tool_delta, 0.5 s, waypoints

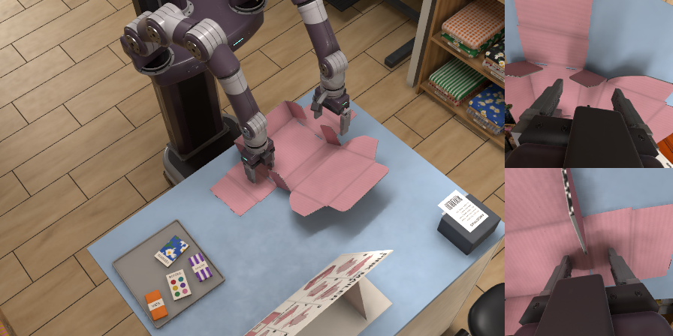R -83 1568 1031, 4 100 -4, -72 0 -70, 70. L 135 1473 1134, 0 99 -13, 70 -9 -71, 94. Base. Camera 1584, -6 83 55, 100 7 0

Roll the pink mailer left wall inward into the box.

R500500506500500500501 L504492532508501499501 B500500500
